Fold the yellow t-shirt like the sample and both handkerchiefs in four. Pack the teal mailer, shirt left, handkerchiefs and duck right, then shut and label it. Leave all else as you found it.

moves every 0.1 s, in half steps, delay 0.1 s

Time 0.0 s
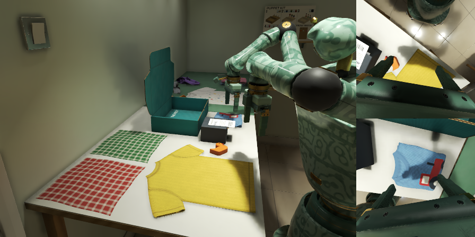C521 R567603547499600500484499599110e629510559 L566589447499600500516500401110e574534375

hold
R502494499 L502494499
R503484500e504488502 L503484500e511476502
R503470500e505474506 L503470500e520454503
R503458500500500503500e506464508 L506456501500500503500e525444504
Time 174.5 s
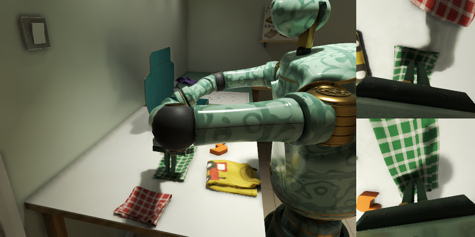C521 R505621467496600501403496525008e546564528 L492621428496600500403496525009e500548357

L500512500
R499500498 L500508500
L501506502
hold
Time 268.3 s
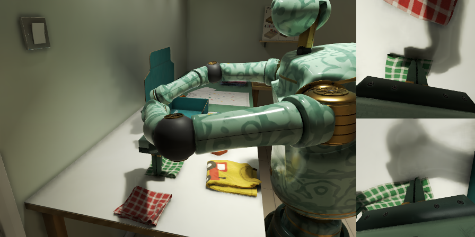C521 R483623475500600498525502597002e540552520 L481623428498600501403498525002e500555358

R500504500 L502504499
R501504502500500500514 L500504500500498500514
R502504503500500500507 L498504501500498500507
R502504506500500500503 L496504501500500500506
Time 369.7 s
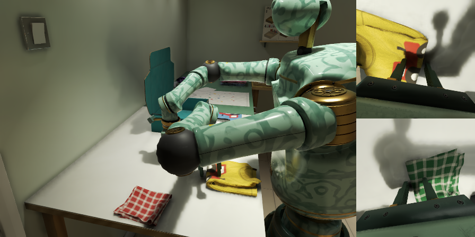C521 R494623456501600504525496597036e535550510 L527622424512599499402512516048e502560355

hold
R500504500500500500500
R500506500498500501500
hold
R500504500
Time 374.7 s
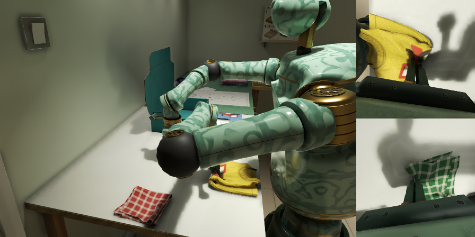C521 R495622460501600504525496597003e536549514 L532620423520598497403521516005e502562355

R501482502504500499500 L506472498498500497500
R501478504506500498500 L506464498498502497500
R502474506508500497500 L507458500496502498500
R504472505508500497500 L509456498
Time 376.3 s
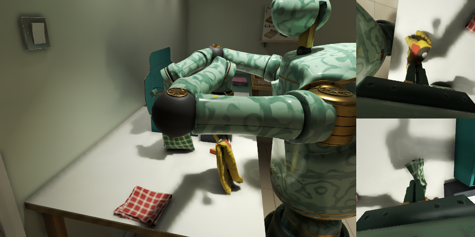C521 R496598466501600504525496597003e540533520 L536587422509600498402509519005e500540359

R502466503497500500500 L497458500502502506500
R501466504 L496458501502502509500
R501468504498500501500 L497462502502502509500
R502470503497500502500 L497464502502502506500
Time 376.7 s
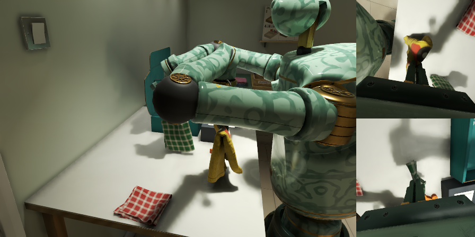C521 R496591467501600502525498597003e542529521 L535578423503600499402503521005e501533359

R503476500 L496470501501502504500
R501480502 L497478500501502504500
R500486500499500498500 L497484500
R500492500 L498490501
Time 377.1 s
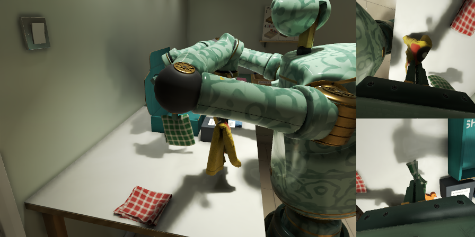C521 R497587467501600501524499597003e543527522 L535573423501600500402501522005e502529359

hold
L500498500500500503500
hold
hold
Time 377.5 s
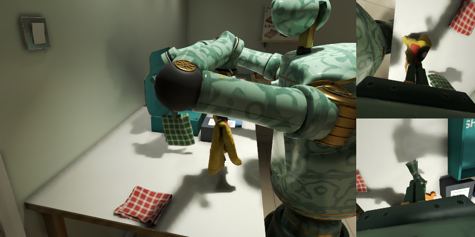C521 R497586467501600501524499597003e543527522 L534573423500600499402500522005e502529359

hold
hold
hold
hold
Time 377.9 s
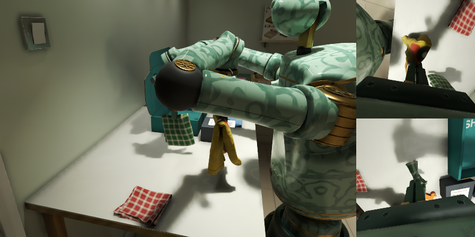C521 R497586467501600501524499597003e543527522 L534573423500600499402500522005e502529359

hold
hold
hold
hold
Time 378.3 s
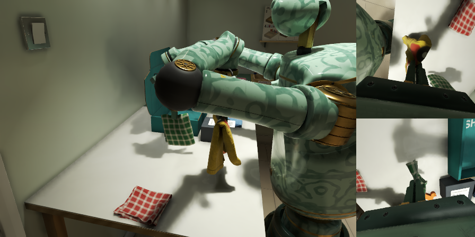C521 R496586467501600501524499597003e543527522 L534573423500600499402500522005e502529359

hold
hold
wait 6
R503496500 L502498499500502500500
L502496499500504500500
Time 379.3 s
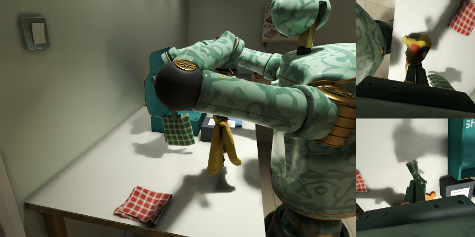C521 R497586467501600501524499597003e543527522 L534573423500600499402500522005e502529359

R502494503 L500494500500508500500
R504492505 L499492498500514500500
R504490505 L498490497500518500500
R505488506 L498488497501522502500
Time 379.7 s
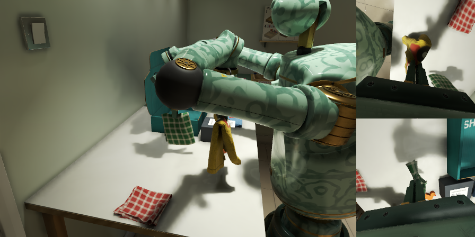C521 R497585468501600501524499597003e544526523 L534571422500600499405500531005e502527358

R505488506 L498486497500526500500
R506488508498498501500 L498486497500528500500
R506486508 L496486498500528500500
R509486508 L496486498502528499500
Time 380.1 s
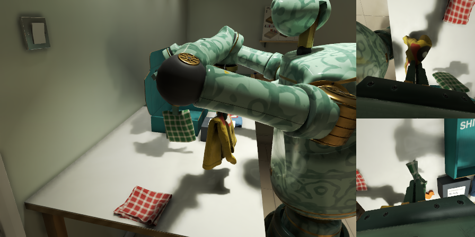C521 R498582469500600500524500597003e545525525 L533568422500600500413500549005e503525357

R508486507 L498486497502528499500
R506488508 L498486497500528500500
R506488508500498500500 L498486497500528500500
R507488510 L496488498500530500500
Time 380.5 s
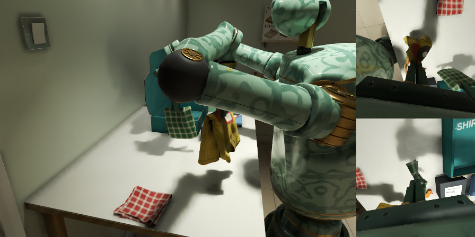C521 R499580471500600500523500597003e547523526 L532566421500600500423500564005e504522355

R507488510 L496488498500530500500
R508488507 L498488497500528500500
R508488507 L498490497500528500500
R506488508500498500500 L496490498500528500500
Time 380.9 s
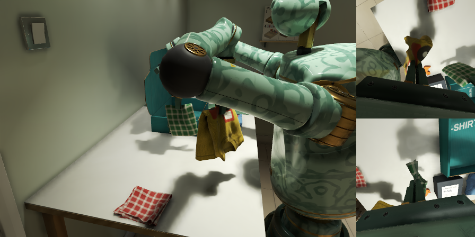C521 R501578473500600500523500597003e548522528 L531563421500600500440500580005e505520354

R507490510 L496490498500528500500
R507490510 L496490498500528500500
R509490508 L496490498500528500500
R508490507 L497492500500530500500
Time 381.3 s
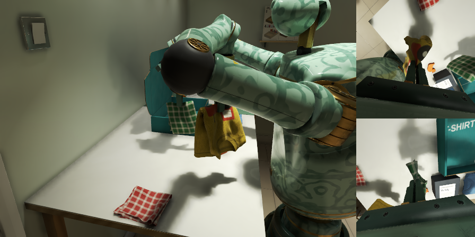C521 R502576475500600500522500598003e550521529 L530562421501600500456501590005e506519353

R508490507500498500500 L499492498500532500500
R506490508 L499492498501532502500
R509490508 L496492498500532500500
R509492508 L497494500500534500500
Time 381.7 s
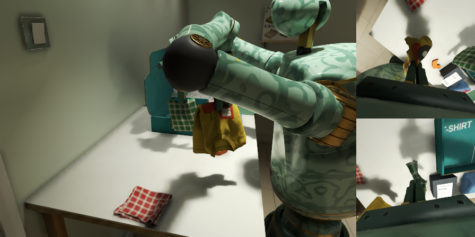C521 R503574477500600500521500598003e552520531 L529560420500600500480500598005e507517353

R509492508 L497494500502534499500
R508492507500498500500 L497492500502534499500
R508492507 L496492498500534500500
R507492510 L496494498500534500500
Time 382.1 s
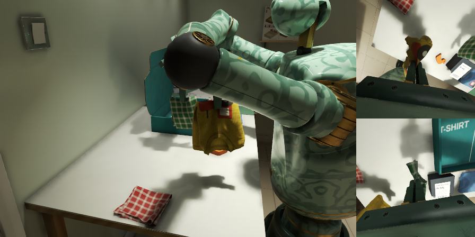C521 R504573478500600500520500598003e553519532 L528559420501600500502500600005e507516352

R507494510500498500500 L497494500500534500500
R508494507 L497494500500534500500
R508494507500496500500 L497494500500534500500
R509492508 L497494500501532502500
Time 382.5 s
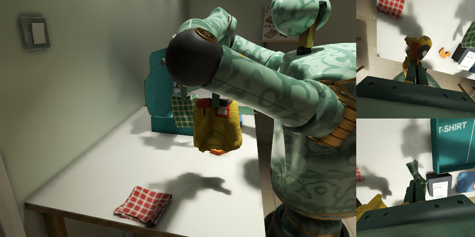C521 R506571480500600500519500598003e555519534 L527558420501600500527500596004e508515351

R510494507500498500500 L497494500501532502500
R510494507500498500500 L497494500500534500500
R509494508500496500500 L497496500500534500500
R509494508 L497496500500534500500
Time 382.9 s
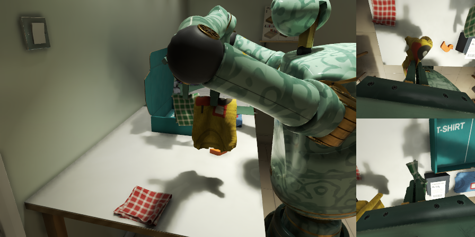C521 R508570482500600500517500599003e557519536 L527557420500600500549500587004e508514351

R509494508500498500500 L497496500500534500500
R509494508500496500500 L499498498500534500500
R509494508 L500498500500534500500
R510494507500498500500 L498498501500536500500
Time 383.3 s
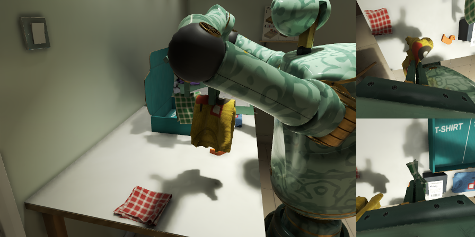C521 R509569484499600500514500599003e559519537 L526557420500600499572500570004e509513351

R510494507500498500500 L498498501500538500500
R509494506500496500500 L500498500500538500500
R509494506 L500498500502536499500
R510496507500498500500 L498498501502536499500
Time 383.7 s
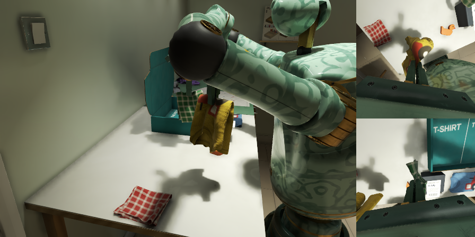C521 R511568485499600500512500599003e561518539 L526556420500600499586500551004e509512351

R510496507500498500500 L498498501500536500500
R509496508500496500500 L500498500500538500500
R509496508 L500498500500538500500
R510496507500496500500 L499498498500536500500
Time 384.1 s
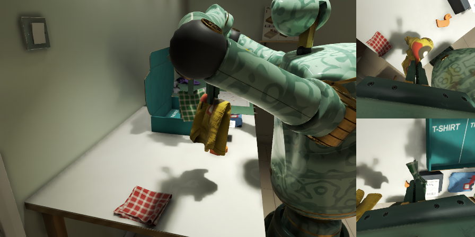C521 R513568487499600500511501599003e563518540 L525556420500600500597500525004e509512351

R510496507 L500498500500534500500
R510498507 L500498500500532500500
R508498504502498499500 L500498500500526500500
R505498504e502508506 L502498499500520500500
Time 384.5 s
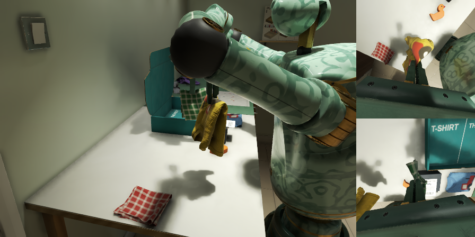C521 R515567488499600500509500600003e564518542 L525556421500600499600500500004e510511351

R504498502e501508504 L502498499500514500500
R504500502 L500498500500508500500
hold
hold
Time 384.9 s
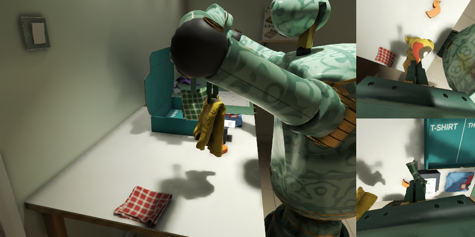C521 R515567489500600500508500600003e564519542 L525556421500600499600500493004e510511351

hold
L503500500
L503500500500502500500
hold
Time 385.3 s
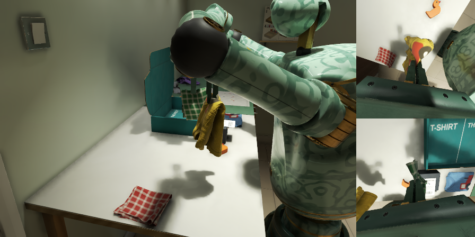C521 R515567489500600500508500600003e564519542 L525556421500600499600500492004e510511351

hold
hold
hold
hold
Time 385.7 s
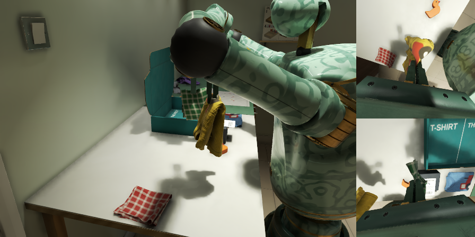C521 R515567489500600500508500600003e564519542 L525556421500600499600500492004e510511351

hold
hold
hold
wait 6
B500497499
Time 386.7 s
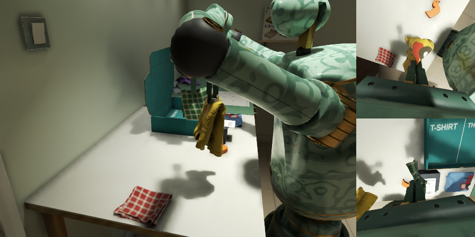C521 R515567489500600500508500600003e564519542 L525556421500600499600500492004e510511351

B501488496
R502498503498500501500 B502477493
B503467489
B503458486
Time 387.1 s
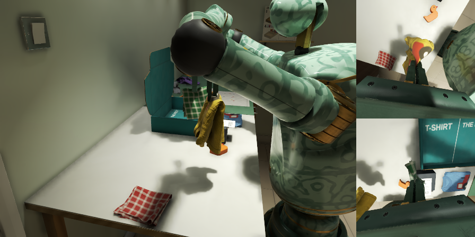C521 R518567500499600500510500599003e568519552 L526556431500600499600500490004e510511361

B504450484
B504444482
B504439480
B504437479
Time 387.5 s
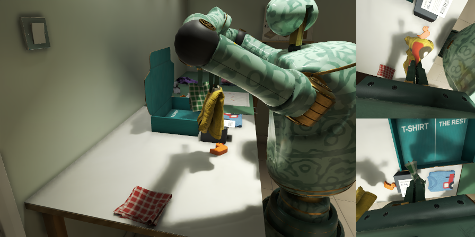C521 R527567527499600500516500599003e580520577 L532556458500600499599500485004e511511390

B505436479
B505437479
B504440480
B503446482
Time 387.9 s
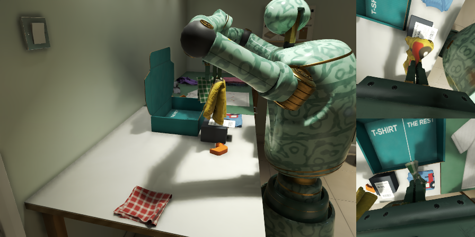C521 R539567559499600500522501598003e595520605 L539556490500600499598500479004e515511422

B503453485
B503461487
B503471490
B502482494
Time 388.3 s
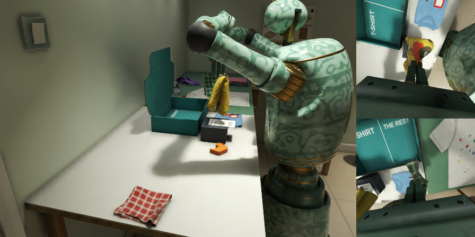C521 R548567579499600500525501597003e605520622 L545556510500600499597500475004e518511443

hold
L500500493503500500500
hold
R500500500 L500498500
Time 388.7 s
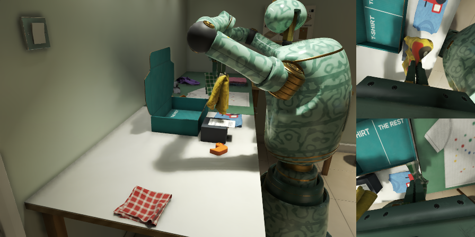C521 R548567580499600500526500597003e606519624 L546556511500600500597500475004e519511445

hold
hold
hold
hold
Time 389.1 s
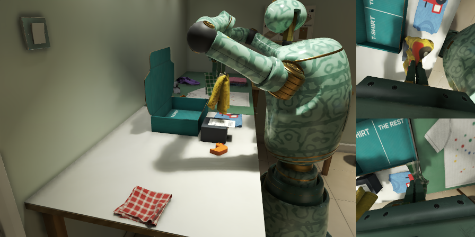C521 R548567580499600500526500597003e606520624 L546556511500600500597500475004e519511445

hold
hold
hold
hold
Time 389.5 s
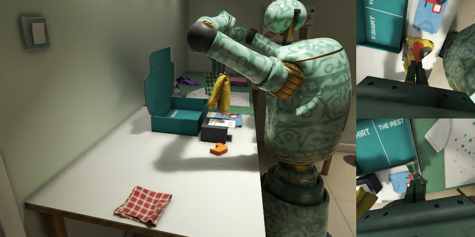C521 R548567580499600500526500597003e606520624 L546556511500600500597500475004e519511445

hold
hold
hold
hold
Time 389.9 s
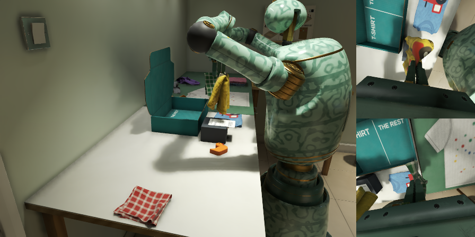C521 R548567580499600500526500597003e606520624 L546556511500600500597500475004e519511445

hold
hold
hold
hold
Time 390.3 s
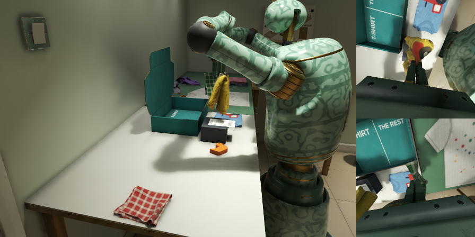C521 R548567580499600500526500597003e606520624 L546556511500600500597500475004e519511445

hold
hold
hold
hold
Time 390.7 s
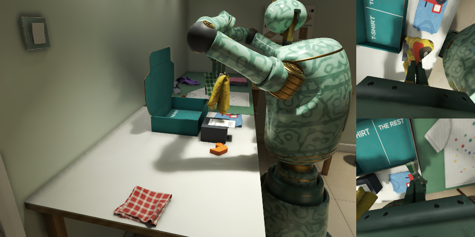C521 R548567580499600500526500597003e606520624 L546556511500600500597500475004e519511445

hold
L497498502
L492498506501500502500
L483500510501500504500
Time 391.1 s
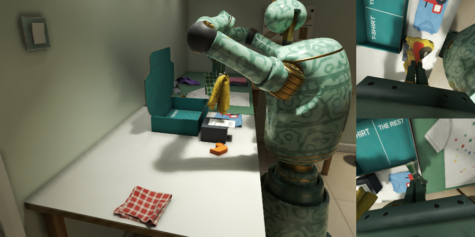C521 R548567580499600500526500597003e606520624 L545556512499600500597501475004e519511445

L475500514501500504500
L466500521502500506500
L458500527502500509500
L450500530503500510500
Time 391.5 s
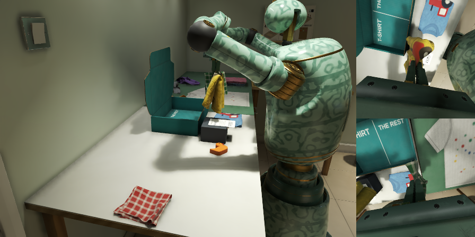C521 R548567580499600500526500597003e606520624 L538556516495600501597505476004e519511447

L446502531504500512500
L444502529504500512500
L444502529503500510500
L446502528503498510500
